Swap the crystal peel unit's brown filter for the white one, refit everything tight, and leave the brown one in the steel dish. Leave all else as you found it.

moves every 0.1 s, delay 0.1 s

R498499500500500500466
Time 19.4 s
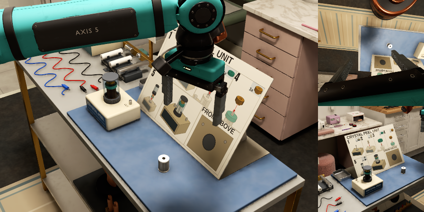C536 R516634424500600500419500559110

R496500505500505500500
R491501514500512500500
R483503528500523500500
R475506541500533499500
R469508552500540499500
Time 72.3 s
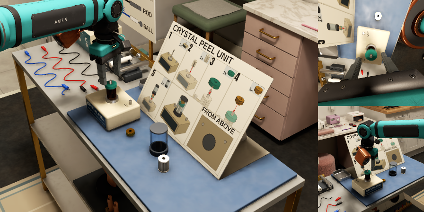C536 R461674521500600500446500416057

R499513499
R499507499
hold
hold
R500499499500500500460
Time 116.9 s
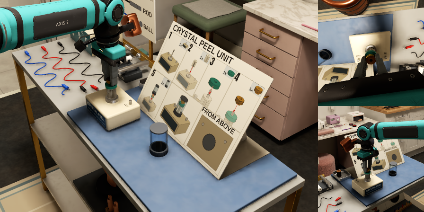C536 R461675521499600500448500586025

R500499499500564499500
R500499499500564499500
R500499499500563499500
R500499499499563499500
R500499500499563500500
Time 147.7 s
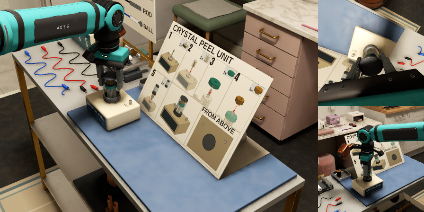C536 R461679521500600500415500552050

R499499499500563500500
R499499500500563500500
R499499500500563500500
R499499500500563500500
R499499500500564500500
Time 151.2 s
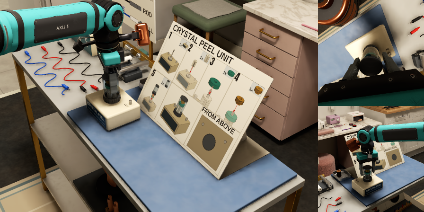C536 R461680521500600499449501586062

R499498499500437501500
R499498499500437501500
R500499499500437501500
R500499499500437501500
R500499499500437500500
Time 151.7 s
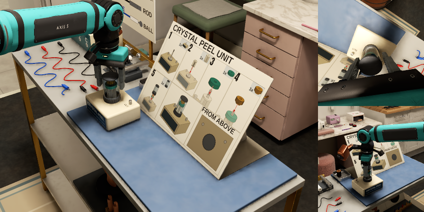C536 R461680521500600500400500507062

R499499499500436500500
R499499499500436500500
R500499499500436501500
R500499500500437501500
R500499500500437501500
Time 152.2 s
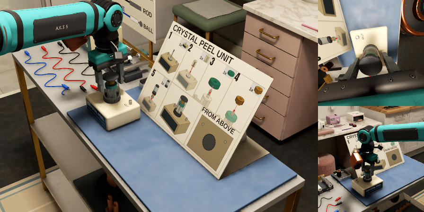C536 R461680521500600500438500421062

R499499499499440500500
R499499499499458500500
R499499499499479500460
R500499499500497500460
R500499499500508500460
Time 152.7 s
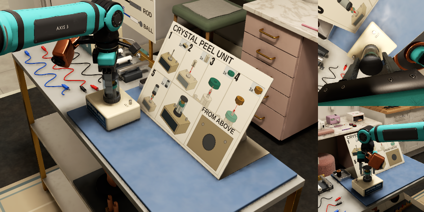C536 R461680521500600500500500400052

R500499500500526500490
R500499500500544500490
R500499500500557500490
R500499499500561500500
R500499499500562500500
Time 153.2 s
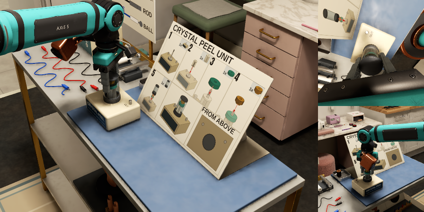C536 R461680521500600500457500410050

R500499499500561500500
R500499499500561500500
R500499499500561500500
R500499499500561500500
R499499499500561500500
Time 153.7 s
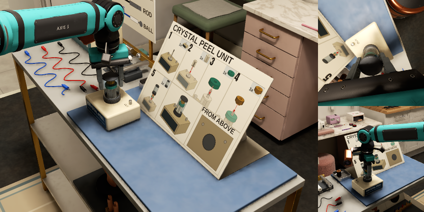C536 R461680521500600500402500481050

R499499499500561500500
R499499499500561500504
R499499499500561500500
R499499499500561500500
R499499499500561500500
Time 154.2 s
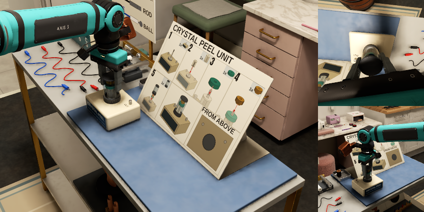C536 R461680521500600500433500574051

R499499499500561500500
R499499499500561500500
R499499499500560500500
R499499499500557500500
R499499500500552500500
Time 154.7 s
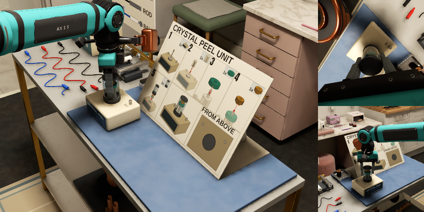C536 R461680521500600500510500599051

R499499500500545500500
R499499500500536500500
R499499500500523500500
hold
R500499499500504500500
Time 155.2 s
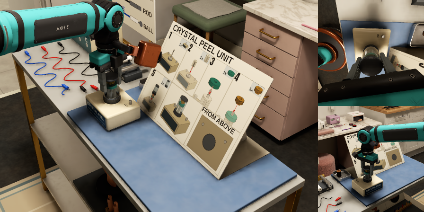C536 R461680521500600500568500573050

hold
hold
R500499499500502500520
hold
hold
hold
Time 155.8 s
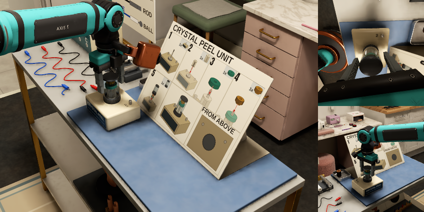C536 R461680521500600500569500572070

R499497499500500500500
R499491499
R499481499
R500465499
R500452500500500500540
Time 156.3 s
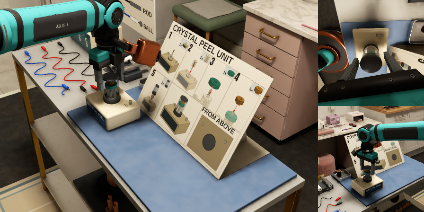C536 R461675521500600500569500572070

R500448499
R499453499
R499464499
R499475499
R499485500
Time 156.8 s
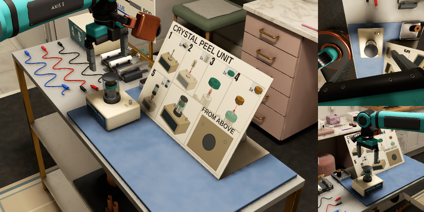C536 R461656521500600500569500572110

hold
hold
R500499499
hold
hold
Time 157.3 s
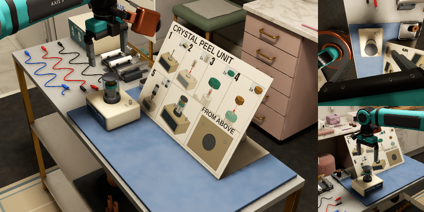C536 R461655521500600500569500572110

hold
hold
hold
hold
hold
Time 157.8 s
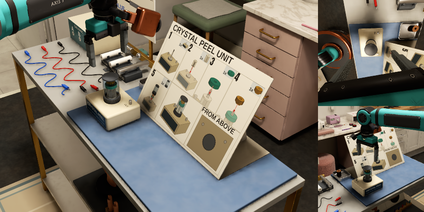C536 R461655521500600500569500572110

done
